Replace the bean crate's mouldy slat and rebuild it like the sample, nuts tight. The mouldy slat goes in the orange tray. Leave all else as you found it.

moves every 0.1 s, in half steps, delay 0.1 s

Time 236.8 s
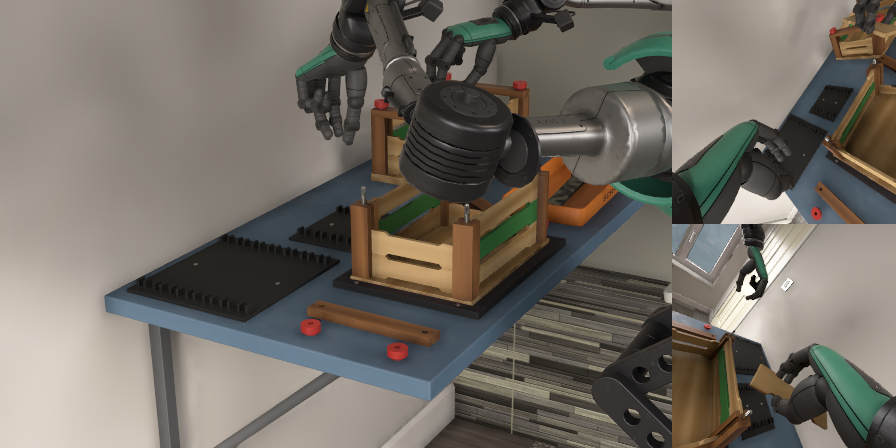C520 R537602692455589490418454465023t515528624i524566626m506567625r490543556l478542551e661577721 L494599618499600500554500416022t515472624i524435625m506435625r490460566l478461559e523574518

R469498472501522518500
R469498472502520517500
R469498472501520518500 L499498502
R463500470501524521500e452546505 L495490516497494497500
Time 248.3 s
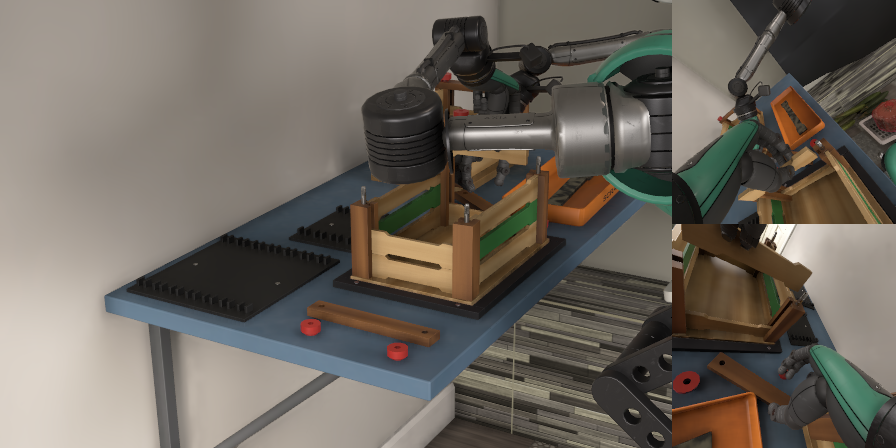C520 R555649715500600500407500464044t515517624i523576625m506577625r490541566l478539559e660589721 L556620673505600507448509415002t515463624i523445625m507446625r490457556l478458551e514587572

hold
hold
Li499506498m499507497r500502500
hold
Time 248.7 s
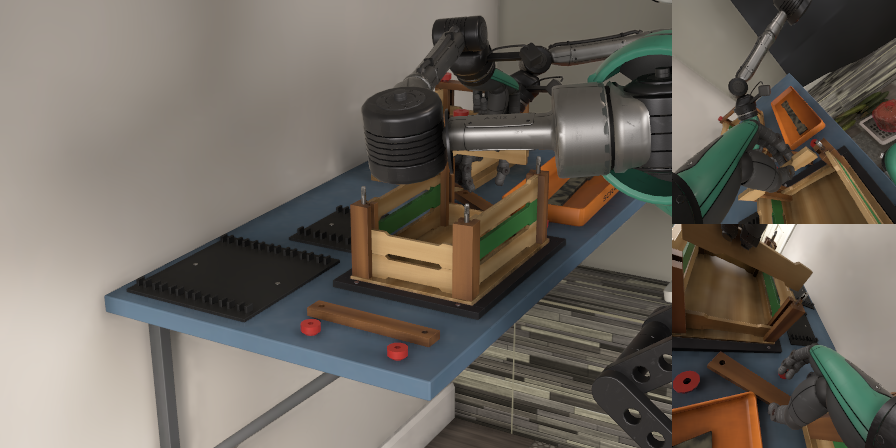C520 R555649715500600500407500464044t515517624i523576625m506577625r490541566l478539559e660589721 L556620673505600507448509415002t515463624i523445625m507446625r490457556l478458551e514587572

Lt500485495r500502501
Lm499508496r500502501
hold
Lr500502501
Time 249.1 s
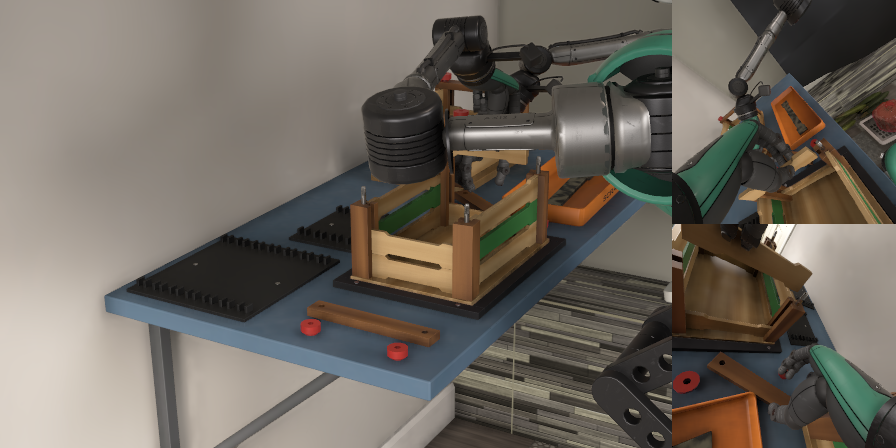C520 R555649715500600500407500464044t515517624i523576625m506577625r490541566l478539559e660589721 L556620673505600507448509415003t515463624i524445625m507445625r490460557l478458551e514587572

hold
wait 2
L504504501495504503500
L509506505488506508500
L512508507486506511500
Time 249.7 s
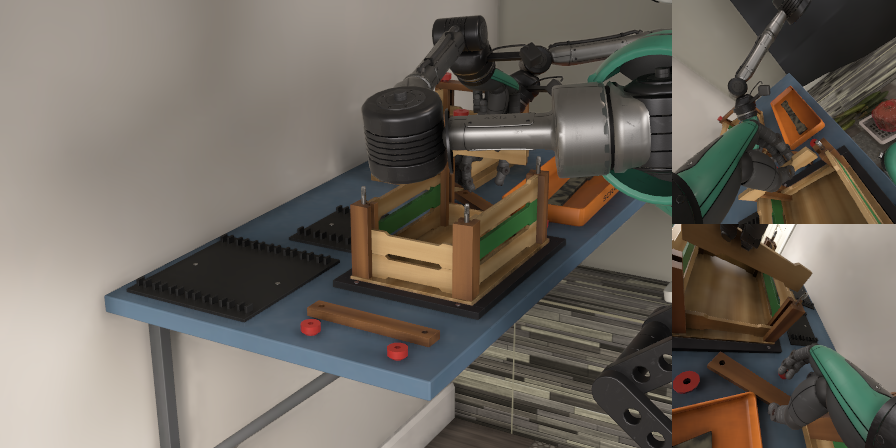C520 R555649715500600500407500464044t515517624i523576625m506577625r490541566l478539559e660589721 L556620673504600506447507415003t515463624i524445625m506445625r490461558l478458551e514587573

L514508508488506511500
L514508511492504507500
L511506514
hold
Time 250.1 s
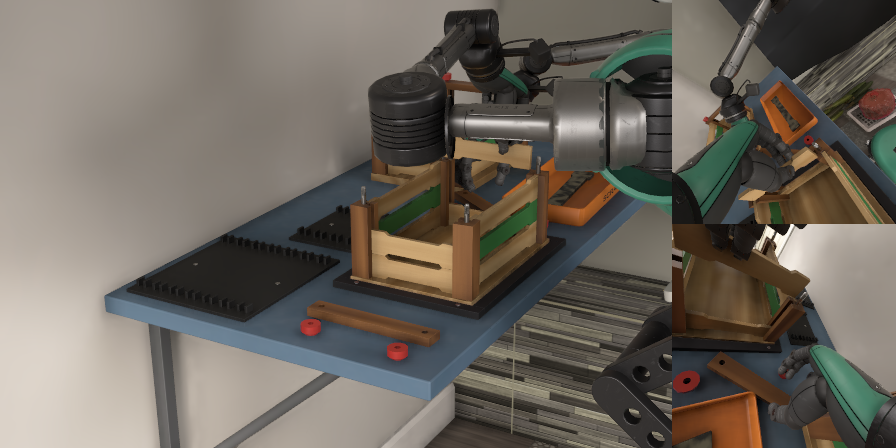C520 R555649715500600500407500464044t515517624i523576625m506577625r490541566l478539559e660589721 L559622675497600497444496417003t515463624i524445625m506445625r490461558l478458551e516584580

hold
hold
hold
hold
L502502501499500502500
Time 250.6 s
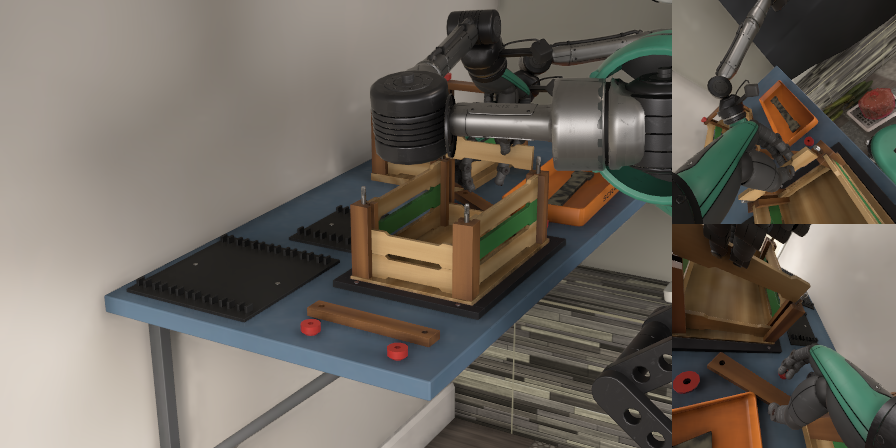C520 R555649715500600500407500464044t515517624i523576625m506577625r490541566l478539559e660589721 L559623676497600497444496417003t515463624i524445625m506445625r490461558l478458551e516584581

L502504501
L502504501
L500504500
L502504501
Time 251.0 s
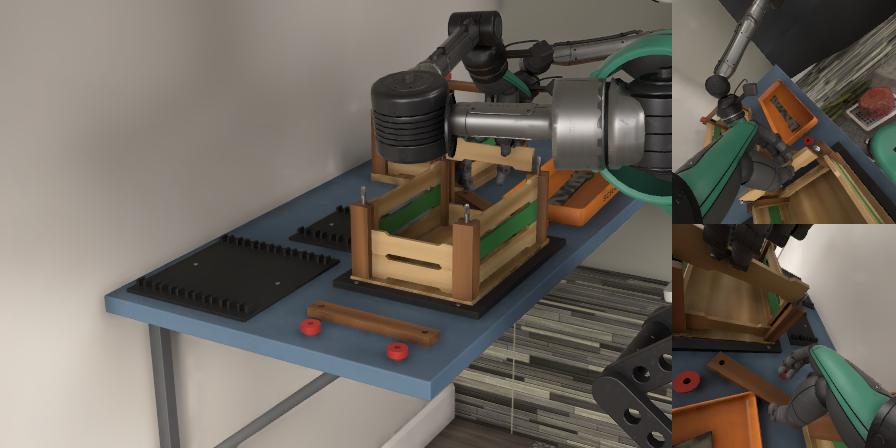C520 R555649715500600500407500464044t515517624i523576625m506577625r490541566l478539559e660589721 L559623676497600497444495417003t515463624i524445625m506445625r490461558l478458551e517584582

L502504501
L500504500503498497500
L498504499507498495500
L498504496509498495500
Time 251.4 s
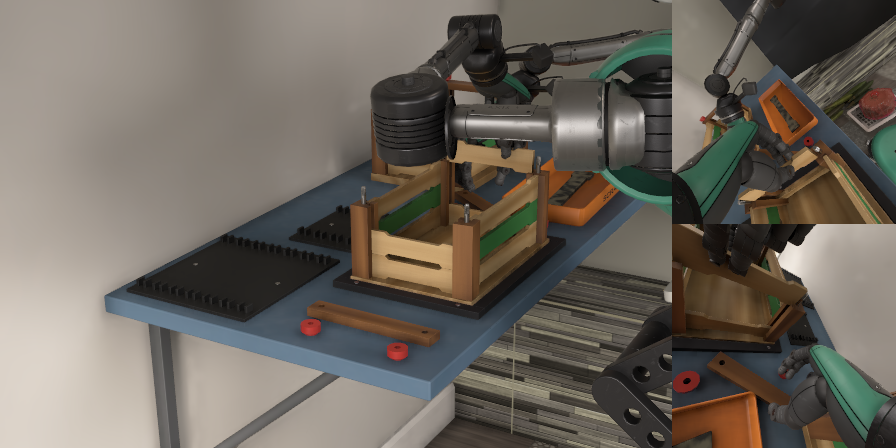C520 R555649715500600500407500464044t515517624i523576625m506577625r490541566l478539559e660589721 L560625676498600498445497417003t515463624i524445625m506445625r490461558l478458551e517585581

L498504496511498493500
hold
L501500498
hold
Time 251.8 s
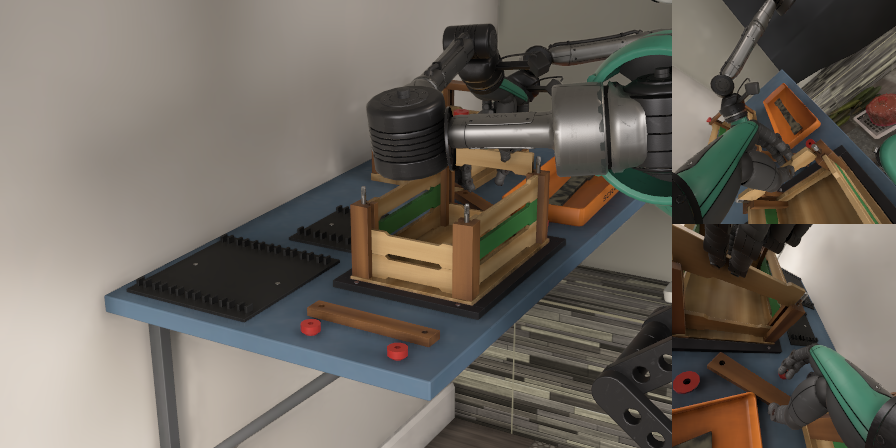C520 R555649715500600500407500464044t515517624i523576625m506577625r490541566l478539559e660589721 L559625676501600503445504416003t515463624i524445625m506445625r490461558l478458551e516588578

hold
hold
L500516500503500500500
L500532500
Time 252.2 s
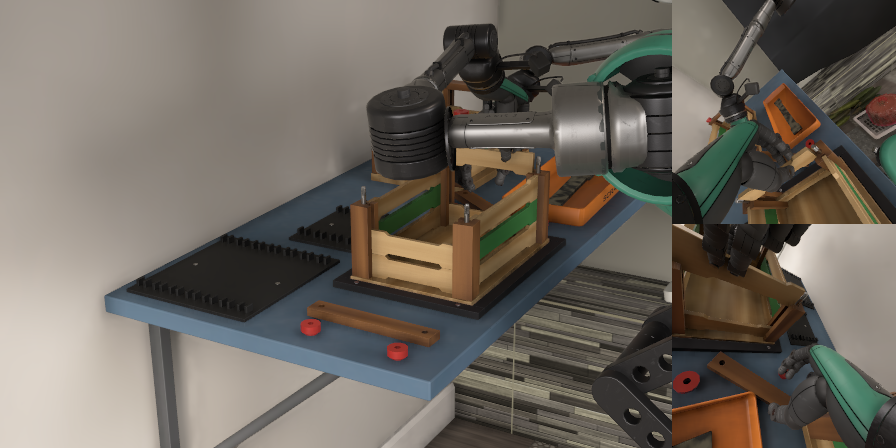C520 R555649715500600500407500464044t515517624i523576625m506577625r490541566l478539559e660589721 L559625676501600503445504416003t515463624i524445625m506445625r490461558l478458551e516588578

L500548500503500497500e499520492
L500556500503498497500
L501554498504498498500
L501546498
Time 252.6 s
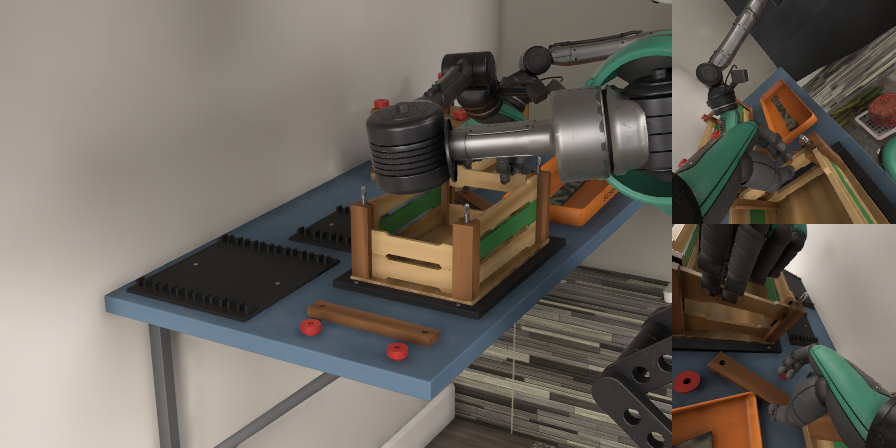C520 R555649715500600500407500464044t515517624i523576625m506577625r490541566l478539559e660589721 L560636676503600505446506416003t515463625i524445625m506445625r490461558l478458551e516592576

L501532498
L500522500
L500510500
hold
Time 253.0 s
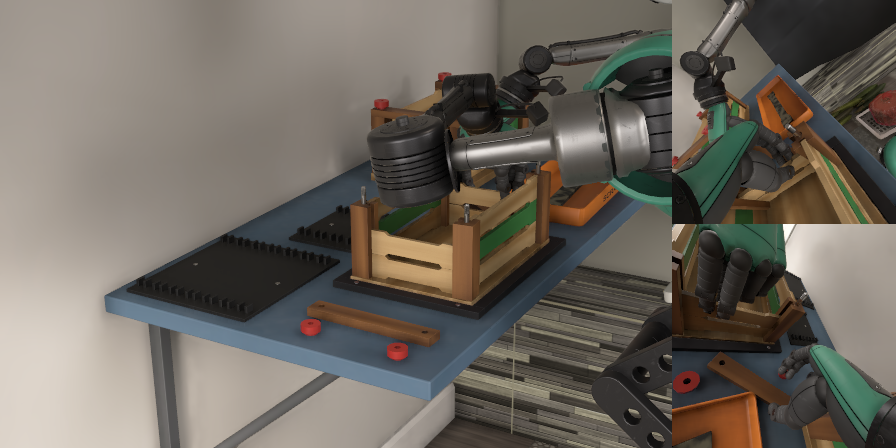C520 R555649715500600500407500464044t515517624i523576625m506577625r490541566l478539559e660589721 L560643676503600506446507416003t515463624i524445625m506445625r490461558l478458551e516596575

hold
Rt500502500i500498500m500497500 L500498500t500489496i499505498m500506497r500501501
Rt500504500m500498500 Lt500496499i500502499m500502499r500500501
Rt500502500 Lt500501500i500499500m500499500r500499500
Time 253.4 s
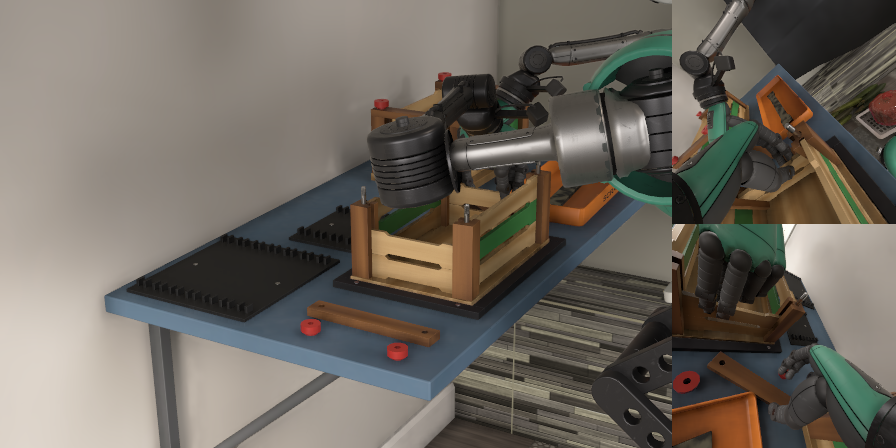C520 R555649715500600500407500464042t515518624i523575625m506575625r490541566l478539559e660589721 L560642676503600506446507416003t515463625i524445625m507445625r490462558l478458551e516597575

Rt500503500i500499500m500499500 L500498500t500501500i500498500r500499499
Rt500499500 Lt500502500i500498500m500498500
L500494500t500502500i500497500m500498500
Rt500499500 L500480500t500505500i500495500m500494500r500500502l500501501
L497462495t500510500i500489500m500489500r500500504l501503503
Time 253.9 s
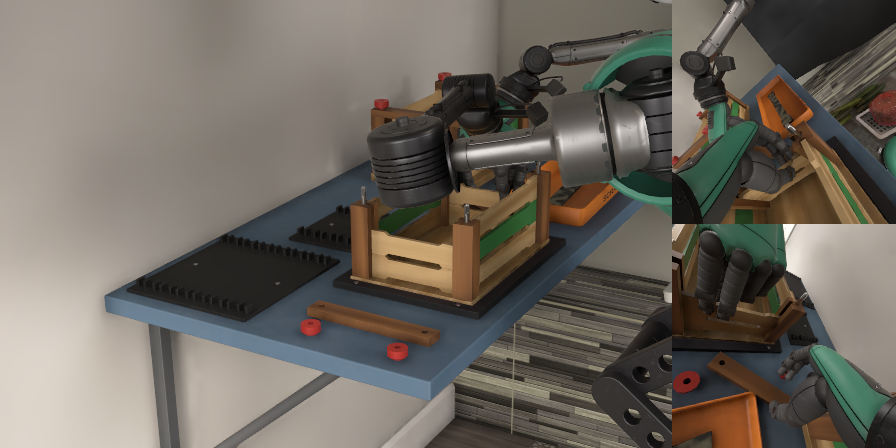C520 R555649715500600500407500464039t515520624i523574625m506574625r490541566l478539559e660589721 L560642676503600506446507416008t515466625i524442625m507443625r490461557l478458551e516596575

L483456473t500514500i500485500m500485500r500498506l500501504
L465462451t500517500i500482501m500482500r500499505l500501503
L447476429t500516500i500484501m500484500r500500503l500500505e486486422
L435492412497500500500i500490500r500500502e490490404
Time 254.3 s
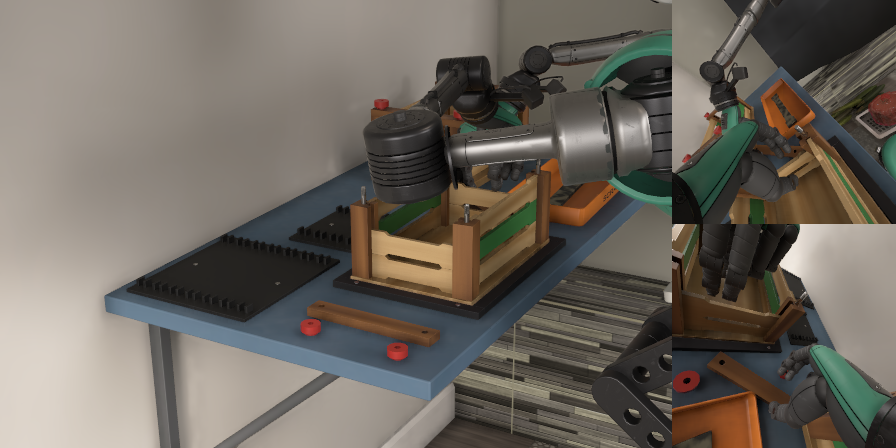C520 R555649715500600500407500464039t515520624i523574625m506574625r490541566l478539559e660589721 L556634671503600507446507416037t515479625i524427625m507427626r490460563l478460554e514593569

L430498405496500502500r500500502l501500504e498494398
L430502405e505498399
L432500406496500502500r500499501e511494404
L432502406e517494406
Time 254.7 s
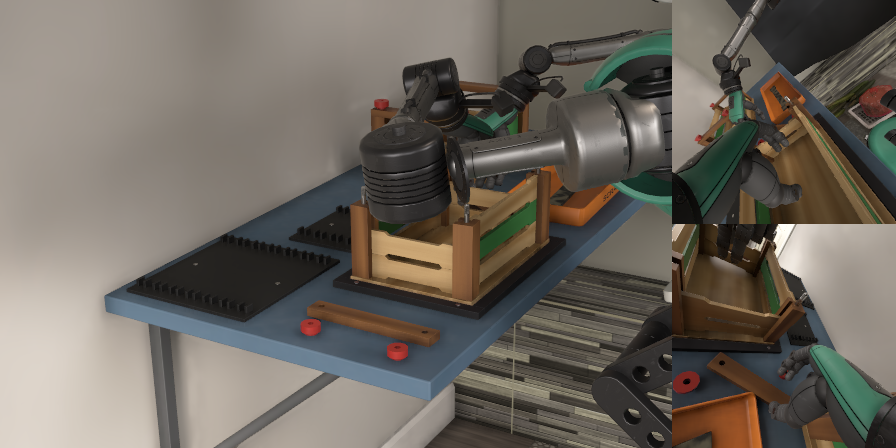C520 R555649715500600500407500464039t515520624i523574625m506574625r490541566l478539559e660589721 L542633652502600506446506416058t515490625i524417625m507417625r490460566l479461559e513592548

L430500405494500501500e523492411
L430500405e528490417
L430500405496502502500
R500502500 L430502405
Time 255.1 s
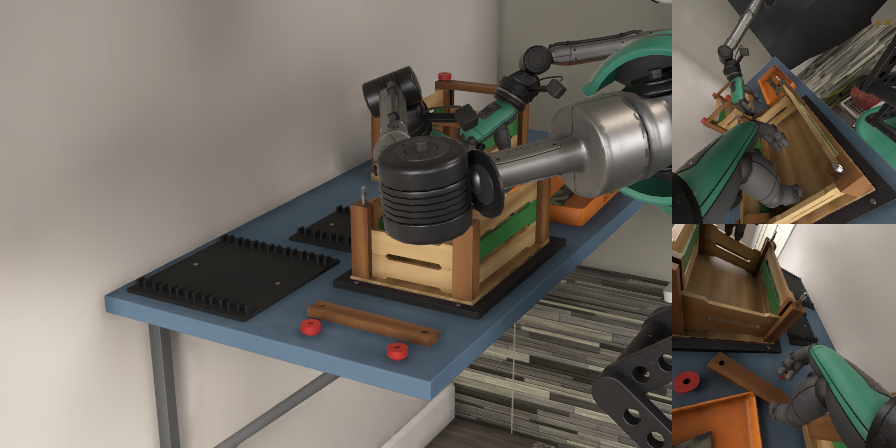C520 R555649715500600500407500464039t515520624i523574625m506574625r490541566l478539559e660589721 L527633632501600503447503415058t515490625i524417625m507417625r490460566l479460559e518590529

R499510504 L430500405497500500500
R495520509 L430502408494500501500
R495526509 L434518410
R498530506 L440538421
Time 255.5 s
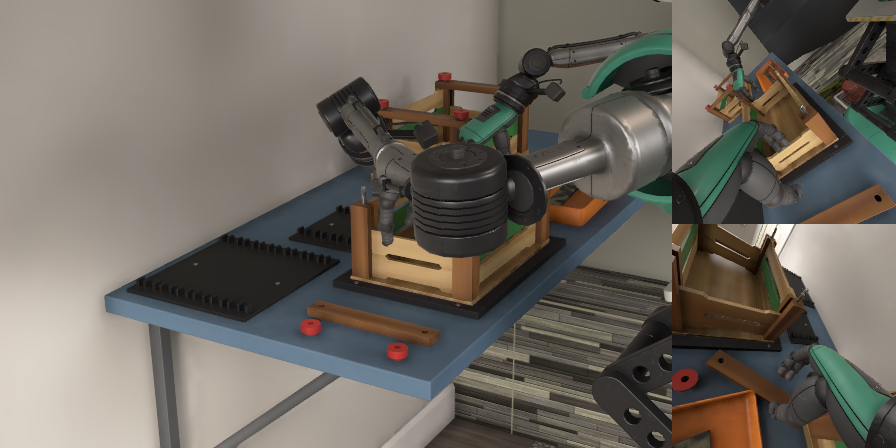C520 R555650715500600500407500464039t515520624i523574625m506574625r490541566l478539559e659589721 L514633614500600502447502416058t515490625i524417625m507417625r490460566l479460559e525588515

R499528502 L459564446
R500524500 L479582472
R500520500 L492576491
R500516500 L498554499
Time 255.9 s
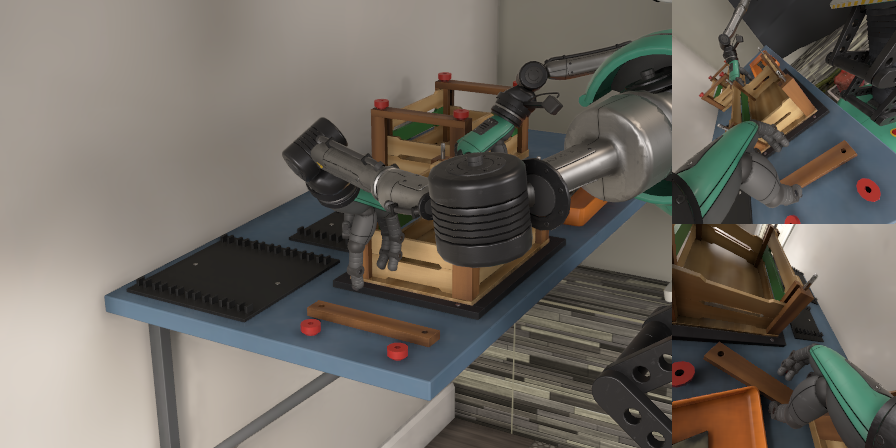C520 R554657716500600500407500464039t515520624i523574625m506574625r490541566l478539559e658591721 L504645600500600500446500416058t515490625i524417625m507417625r490460566l479460559e529589510

R500508500 L500528500
hold
hold
R500502500m500502501
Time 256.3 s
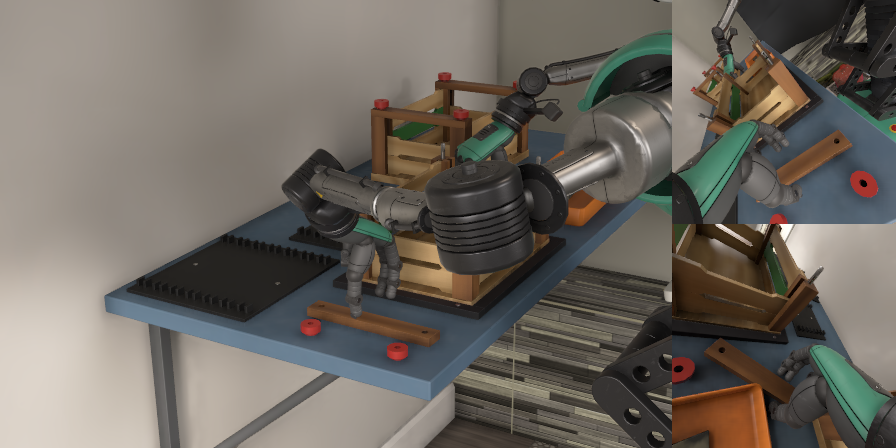C520 R554659716500600500407500464039t515520624i523574625m506573625r490541566l478539559e658592721 L503653599500600500446500416058t515490625i524417625m507417625r490460566l479460559e529591511

hold
hold
Le498490499
Rm501503500
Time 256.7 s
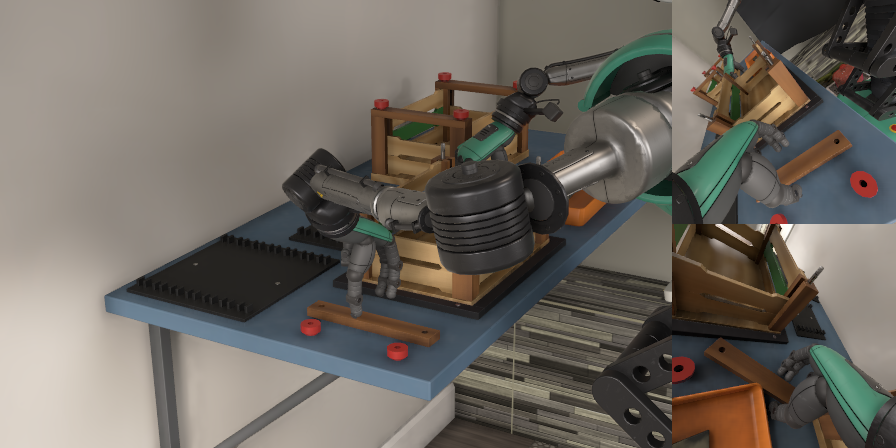C520 R555659716500600500407500464039t515520624i523574625m506573625r490541566l478539559e658592721 L503653599500600500446500416058t515490625i524417625m507417625r490460566l479460559e529591511

hold
hold
hold
Rm500503501
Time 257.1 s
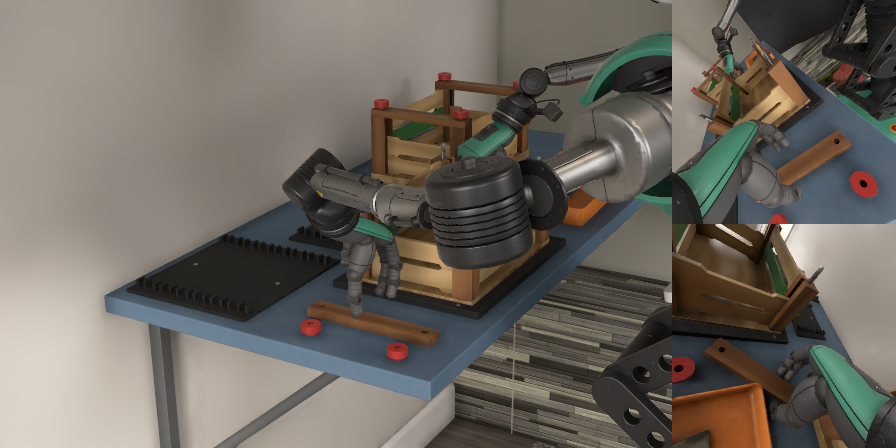C520 R555659716500600500407500464039t515520624i523574625m507573625r490541566l478539559e658592721 L503653599500600500446500416058t515490625i524417625m507417625r490460566l479460559e528590511

hold
Rt500503500i500498500m500499501 L499502502t500499500i500503500m500503500
Rt500505500i500492500m500496500 L499516502t500493500i500508500m500509500
R500502500t500505500i500496500m500495500 L500530500t500489500i500512500m500512500
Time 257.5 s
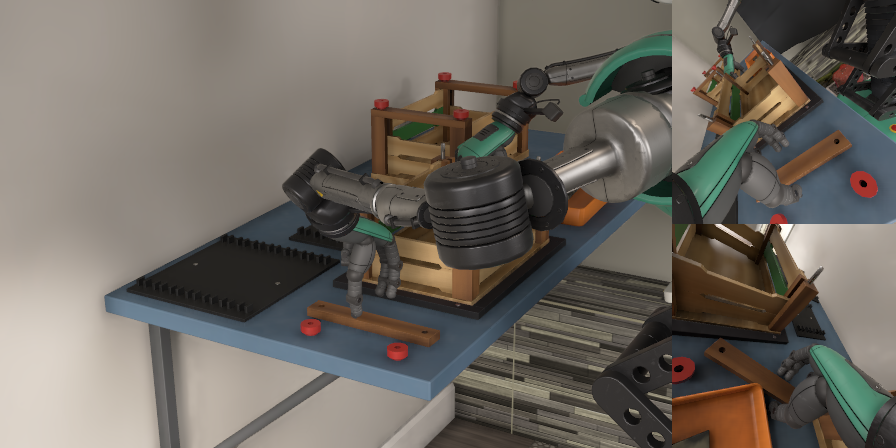C520 R555659716500600500407500464038t515520624i523573625m507573625r490541566l478539559e658592721 L503653599500600500446500416058t515490625i524417625m507417625r490460566l479460559e528590511

Rt500505500i500496500m500495500 L501534498t500489500i500512500m500512500
Rt500504500i500496500m500495500 L500530500t500489500i500512500m500511500
Rt500504500 L500518500t500490500i500506500m500506500
Rt500504499i500499500m499498499 Lt500495500i500504500m500504500
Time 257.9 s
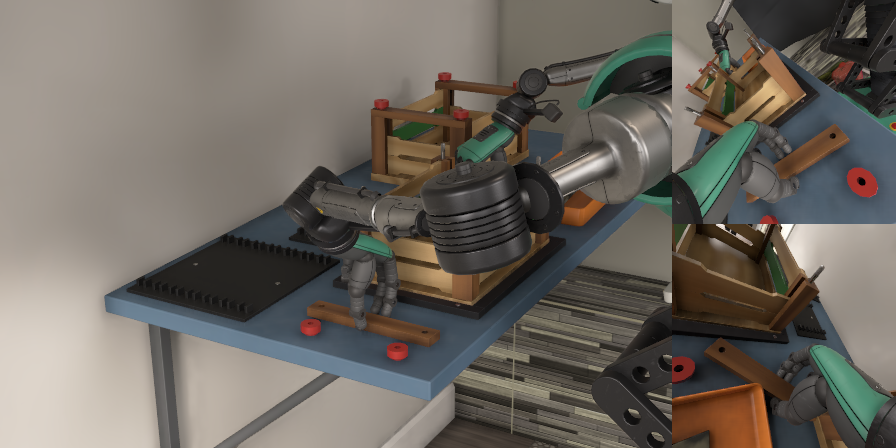C520 R554659716500600500407500464028t515525625i524568625m507568626r490541566l478539559e658592721 L503659599500600500446500416032t515478625i524431626m507432626r490460566l479460559e528592512

Rt501511497i499497499m499496498r500500498l501500498 Lt500497499m500502499
Rt502517495i499494498m499494497r500500497 Lt501491497i499506498m499506497r500500498l500500499
Rt502517495i499493498m500493497l501500497 Lt501484495i498509497m499508496r500500497l500500497
R501498498i499491498m500491497r500500497 L500496500t501482495m499508497
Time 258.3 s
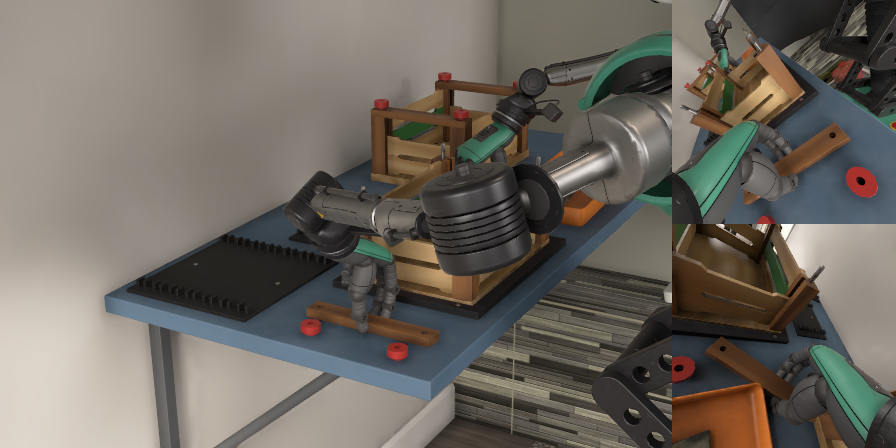C520 R555659716500600500407500464025t515527624i523567625m506567625r490541564l479539558e658592721 L503660599500600500446500416026t515476625i524434626m507434625r490460566l479460559e528592512

R501492498t501516496r500500497l501500498 L500478500i499508498m500508498r500500497
R503486497l500500498 L500454500r500500497l501499498
R502474491r500500497l500500498 L501426498i499509498m500508497l501499498
R500464487 L501404498r499500497l500499498
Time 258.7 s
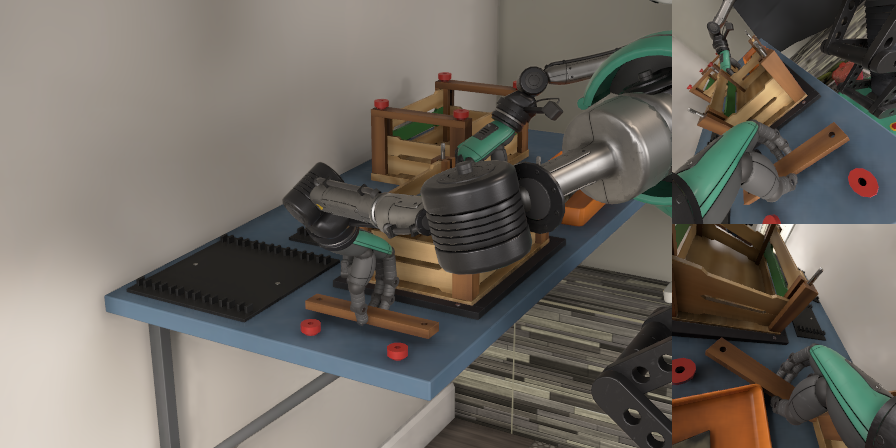C520 R555658716500600500407500464025t515527624i523567625m506566625r490541561l479539555e658592721 L503656599500600500446500416025t515475624i524435625m506435625r491460562l479460556e528591511

R500454487r500500497l500501498 L501392498499498502500
R500448490 L502388501r500499497l500500498
R499428489 L507390513
R499410489r499501498l500501498 L517400529r500499498l500499498
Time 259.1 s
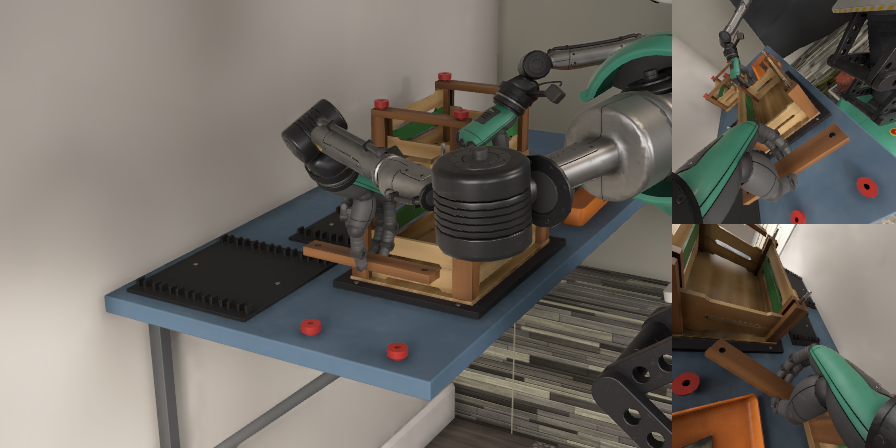C520 R555649714500600500407500464025t515527624i523567625m506566625r491540558l479540553e660590721 L503634599499600500447499415025t515475624i524435625m506435625r490460559l479459554e529587509

R499400489e502472501 L533430558e471490536
R500398487 L547462582498500499500e464494551
R498400483500498500500t501517495r500502499l500501499 L553486594498498499500r500499499l500500499
R496408476500492500500 L551500590
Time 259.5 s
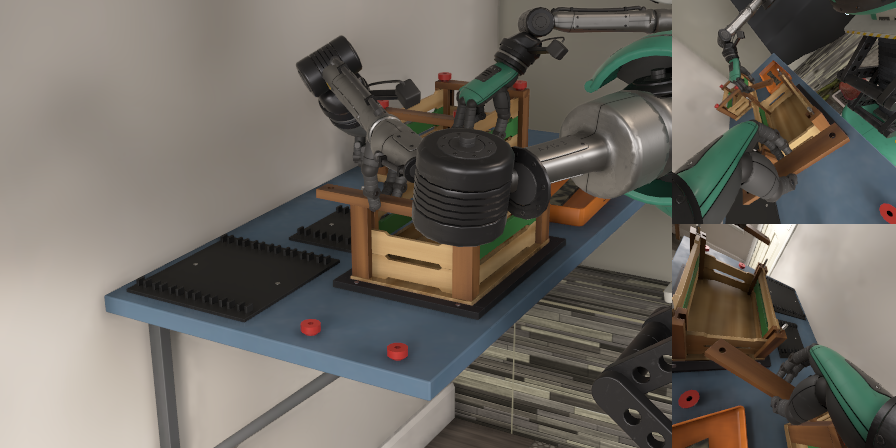C520 R554629711500600500407500464025t515527624i523567625m506566625r490541556l478541551e660584721 L509619611500600500447499415025t515475624i524435625m506435625r490459557l478458552e524585517

R493440461498478499500 L540508571501498498500
R489472450498466499500 L526510547
R487494443500462500500 L512508523
R487500443500462500500 L505504507
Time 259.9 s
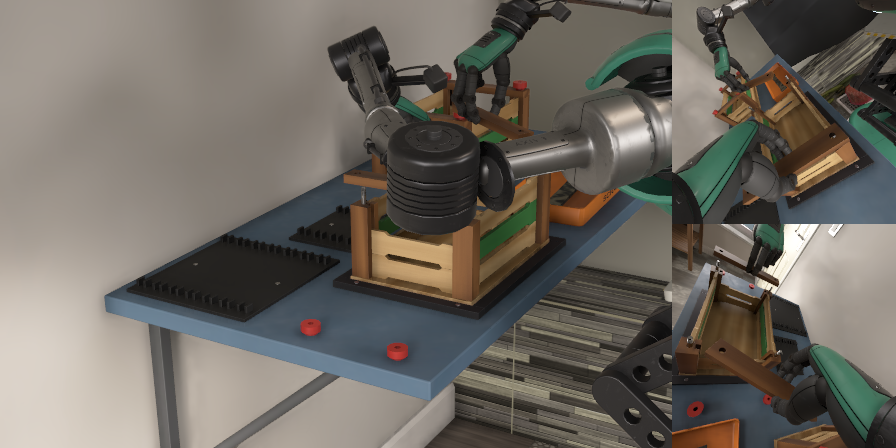C520 R553616704500600500413500452025t515527624i523567625m506566625r490543556l478542550e655582722 L518620626501600499448499415025t515475624i524435625m506435625r490458556l478458551e518586528

R487500443500460500500
R487498446500460500500
R487498446500460500500
R487502449499464502500
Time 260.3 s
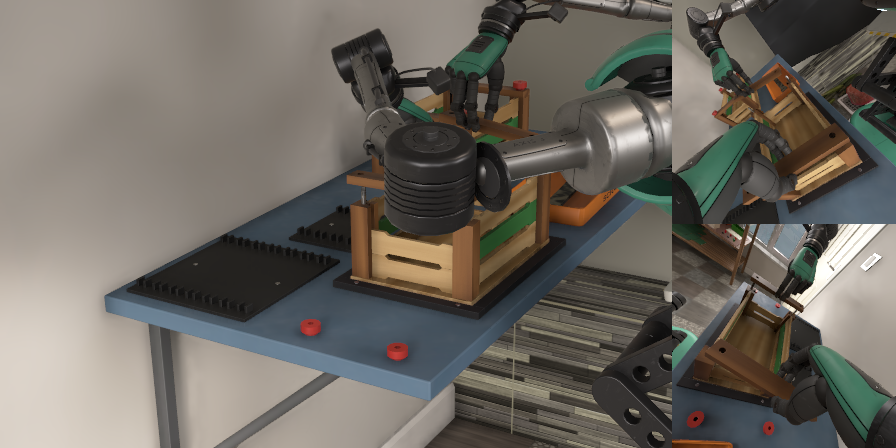C520 R550616692500600501430500429025t515527624i523567625m506566625r490543556l478542550e646584723 L519620627500600499448500415025t515475624i524435625m506435625r490458556l478458551e518586528

R491516460499474502500
R496526476500484500500
R499520489
R500508497498498499500
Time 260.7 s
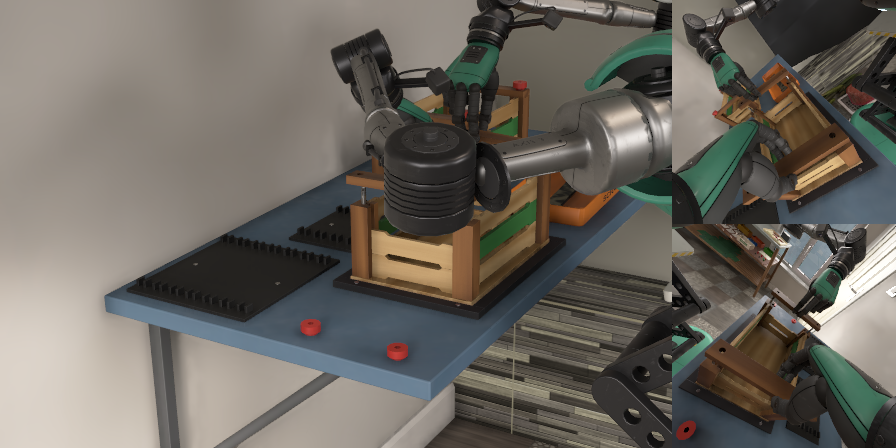C520 R548619683499600501446500416025t515527624i523567625m506566625r490543556l478542550e639586722 L519620627501600499448500415025t515475624i524435625m506435625r490458556l478458551e518586528

hold
hold
R502500501498500496500 L503502503500502500500
R502502501497498495500 L507504503498502499500
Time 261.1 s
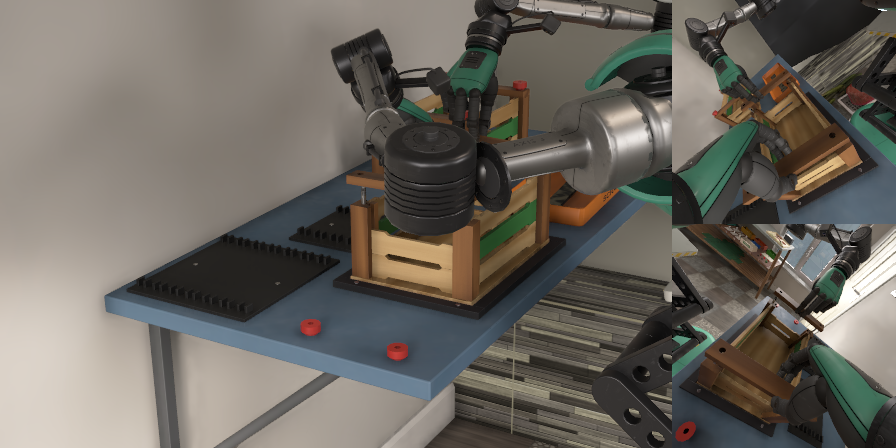C520 R548620683500600500447500415025t515527624i523567625m506566625r490543556l478542550e638586722 L519620627500600499448500415025t515475624i524435625m506435625r490458556l478458551e518586528

R502504501 L507506503
R500504500 L503506503
R500506500t500516495i499491497 L500508500
R500510500 L501510498
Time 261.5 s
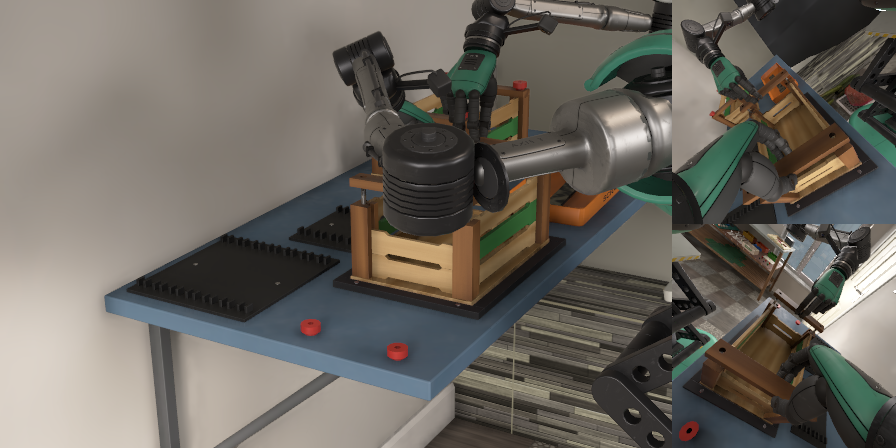C520 R548621683502600498447500415025t515527624i523567625m506566625r490543556l478542550e638587722 L520622628501600499447499415025t515475624i524435625m506435625r490458556l478458551e518587529

hold
L500502500
hold
hold
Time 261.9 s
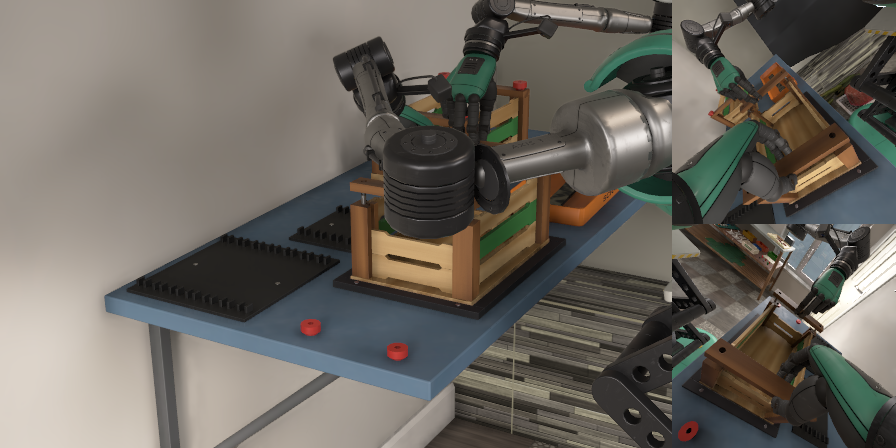C520 R548622683502600498447500415025t514527624i523566625m506566625r490543556l478542550e638587722 L520623627501600499447500415025t515475624i524435625m506435625r490458556l478458551e518587529

R501500498
R501504498 L500502500
R503506500e502494501 L500506500
R503508500 L500508500e500498497
R501510498 L501510498
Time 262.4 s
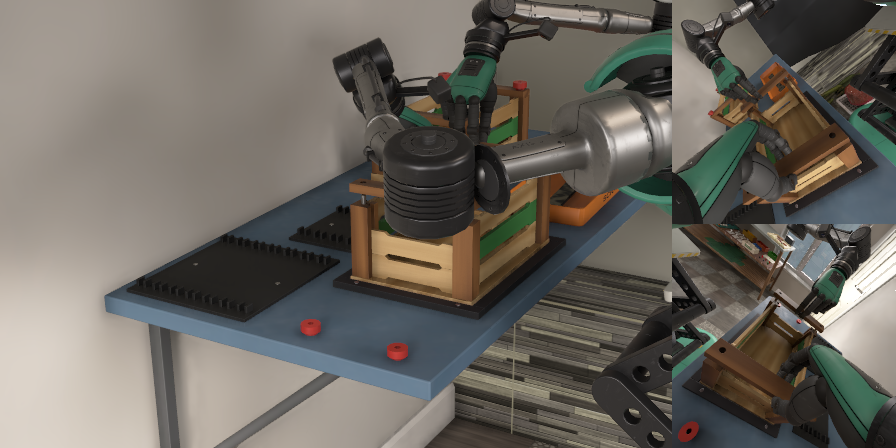C520 R548623683502600498447500415025t514527624i523566625m506566625r490543556l478542550e638587722 L520624627501600499447500415025t515475624i524435625m506435625r490458556l478458551e518588529

R500510500 L500508500
R500512500 L503510500
R500512500 L502510501
R501510498 L500512500
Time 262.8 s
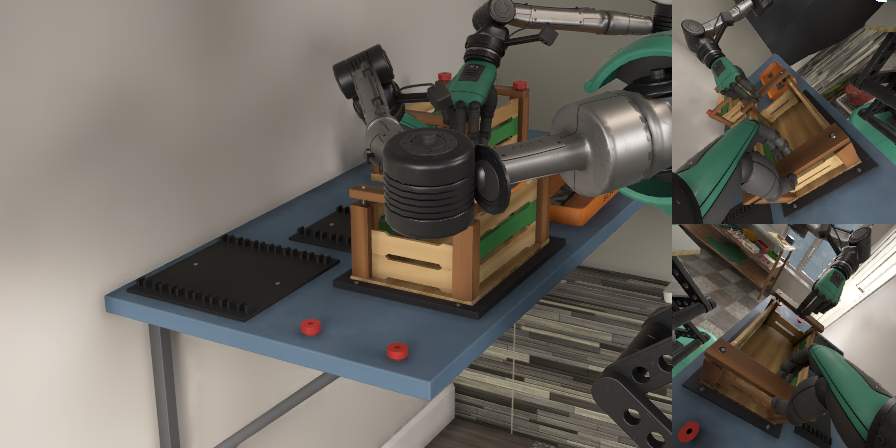C520 R548626683502600498447500415025t514527624i523566625m506566625r490543556l478542550e638587722 L520626627501600499447500415025t515475624i524435625m506435625r490458556l478458551e518588528

R503510500 L500510500
R503512500 L501510498
R500498500 L500498500
hold
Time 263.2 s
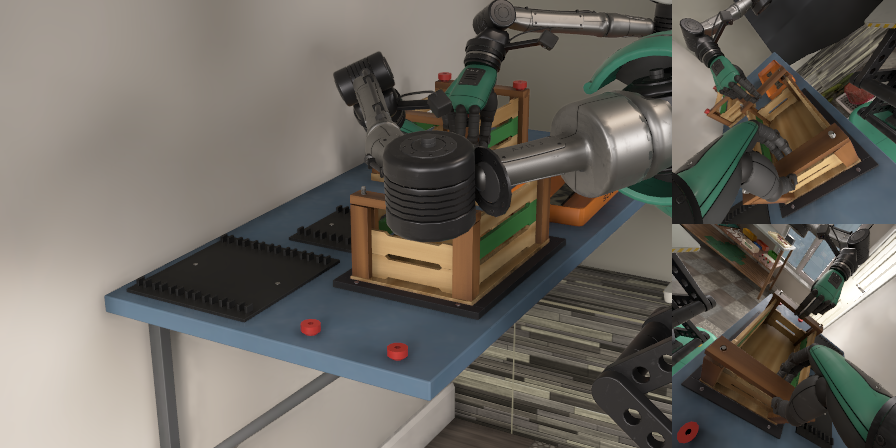C520 R548627683502600498447500415024t514526624i523566625m506566625r490543556l478542550e639588722 L520628627501600499447499415025t515475624i524435625m506435625r490458556l478458551e518589528

hold
hold
hold
hold
R500502500
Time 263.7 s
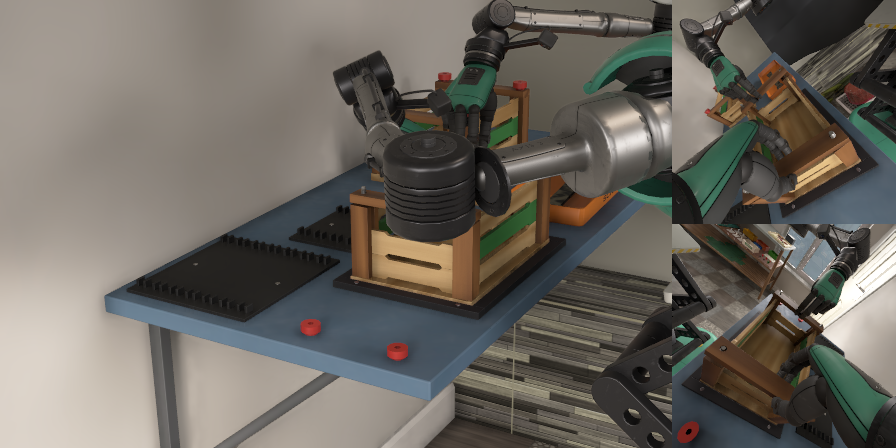C520 R548627683502600498447500415025t514526624i523566625m506566625r490543556l478542550e638588722 L520628627501600499447499415025t515475624i523435625m506435625r490458556l478458551e518589528

R499504502498502499500
R500502500
R500502497
hold
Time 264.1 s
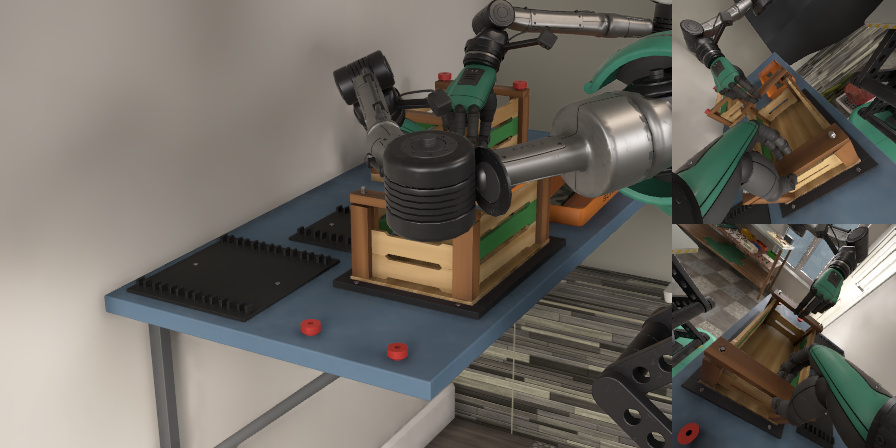C520 R548627683503600498446499416025t514526624i523566625m506566625r490543556l478542550e638588722 L520628627501600499447499415025t515475624i523435625m506435625r490458556l478458551e518588528

R503502497t502517496m500493498
R504500498
hold
R503498503
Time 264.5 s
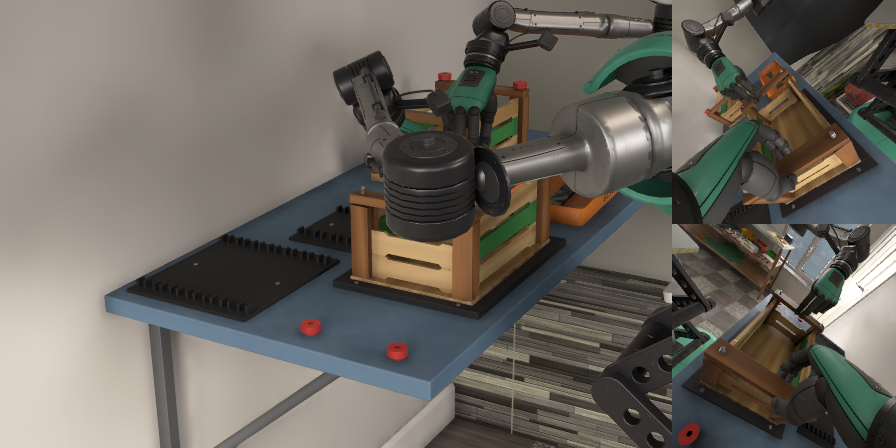C520 R548627683503600498446500416025t514526624i523566625m507566625r490543556l478542550e639588722 L520628628501600499447499415025t515475624i523435625m506435625r490458556l478458551e518589528

hold
R500498503
R499500502
R497500500
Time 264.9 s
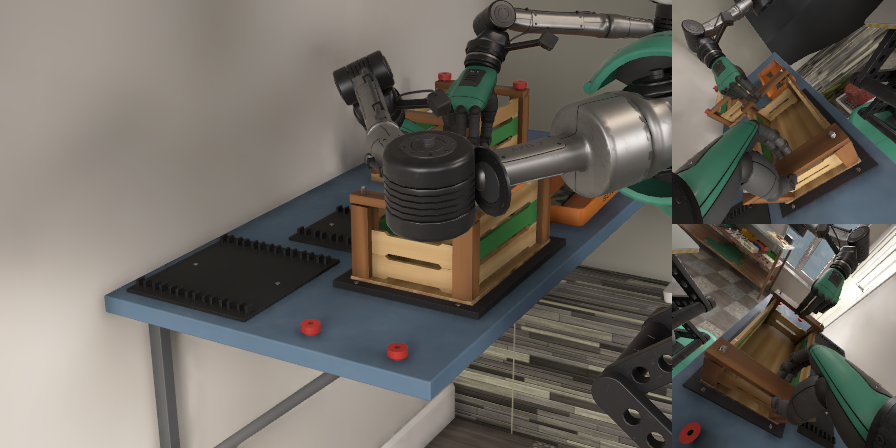C520 R548627683503600498446500416025t515527624i523566625m507566625r490543556l478542550e639588722 L520628627501600499447499415025t515475624i523435625m506435625r490458556l478458551e518588528

hold
hold
R501498498
hold
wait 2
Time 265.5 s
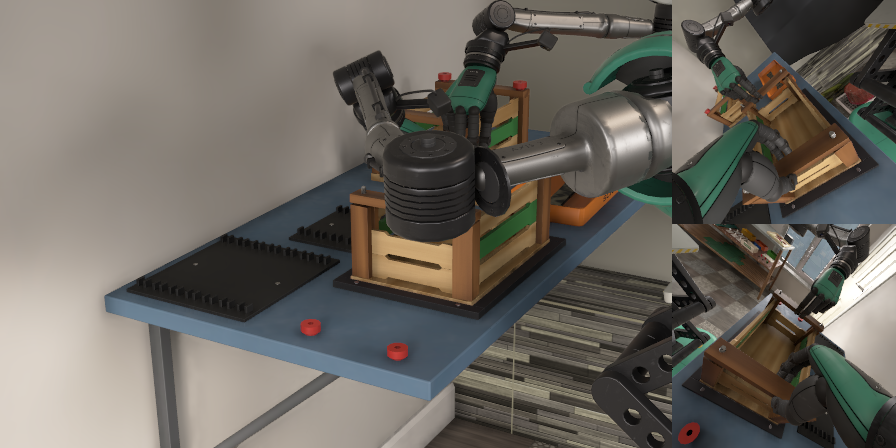C520 R548627683503600498446500416025t515527624i523566625m507566625r490543556l478542550e639588722 L520628628501600499447499415025t515475624i523435625m506435625r490458556l478458551e518588528

hold
R500500500 L501500498
R500502500
R500504500 L501502498
R500504500
R500504500 L503504500
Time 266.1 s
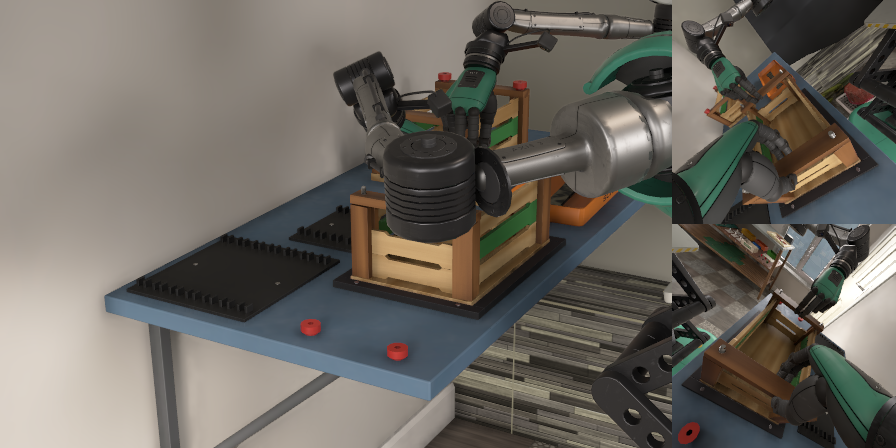C520 R548628683503600498446500416025t515527624i523566625m507566625r490543556l478542550e639588722 L520628627501600499447499415025t515475624i523435625m506435625r490458556l478458551e518589528

hold
hold
L500500500
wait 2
Rt501509498i500496499m500496499 Lt501491498i500505499m500504499
R500498500t501500500i500499500m500499500 L500498500t501500500i500501500m500501500
Rt500499500i500501500m500501500 Lt500501500i500499500m500499500
Rt500499500i500502500m500502500 L500498500t500501500i500498500m500498500
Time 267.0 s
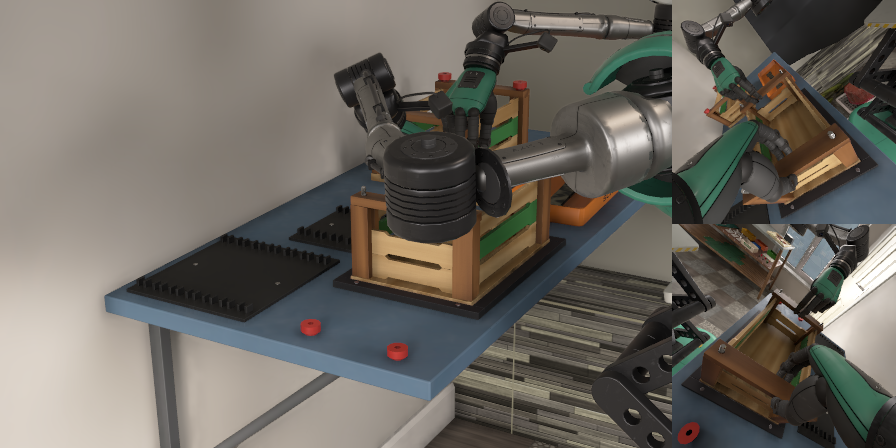C520 R548628683503600498446500416026t515526624i523567625m507566625r490543556l478542550e639589722 L520628627501600499447499415026t515476624i524435626m506435625r490458556l478458551e518589528

Rt500499500i500503500m500503500 Lt500501500i500497500m500497500
R501496498t500498500i500503500m500503500 L500494500t500502500i500497500m500497500
R501478498500502500500t500492500i500508500m500509500r500499504l500498503 L501478498t500508500i500491500m500491500r500500503l500500502
R506460502502508501500l500499503 L499464492500496500500t500507500i500491500m500491500r500501504l500501503
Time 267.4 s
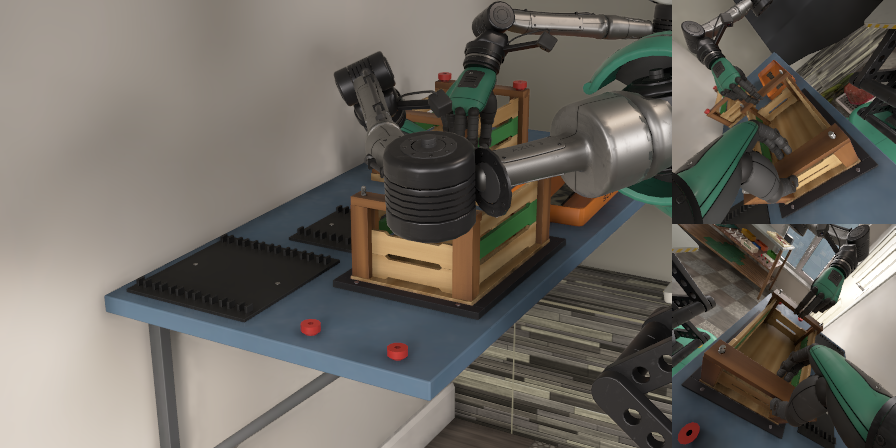C520 R548627683503600498446500416032t515523624i523570625m507570625r490543556l478542551e639589722 L520628627501600499447499415032t515478625i524431626m506431625r490458556l478458551e518589528

R531464509503532500500r500498507l501498506 L494466457502482501500t500504500r500503505l501503504
R557480515503560500500i500502500l501499503 L488476419502464501500m500497500r500501505l501502505
R575492519503578500500i500501500r500500504l501498503 L486488393500454500500r500501504l500500503
R579496520503582503500r500500502l501499503 L483496384500450500500r500499503l500500503
